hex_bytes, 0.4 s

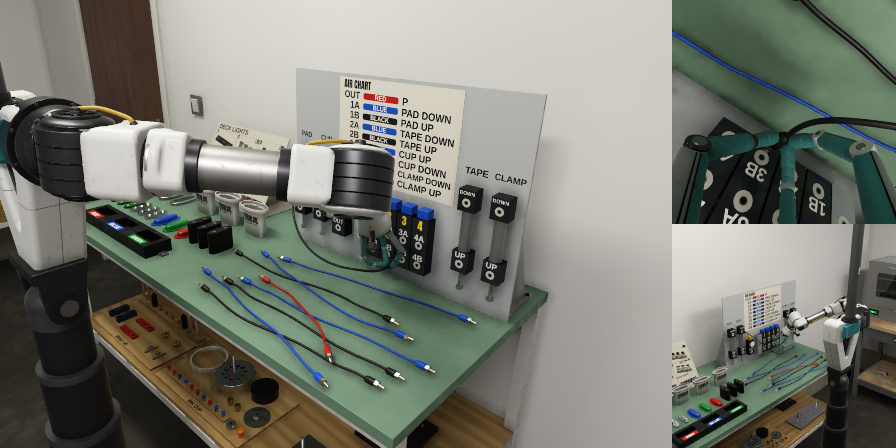R 140 580 1135, 30 87 39, -80 0 60, 7, tips 0 -12 199, 6 8 198, -3 7 198. Base. Camera 668, 1 38 92, 100 -1 0

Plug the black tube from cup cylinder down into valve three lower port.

78C7F38417C17B877DF33800800800800800800800800800800800800
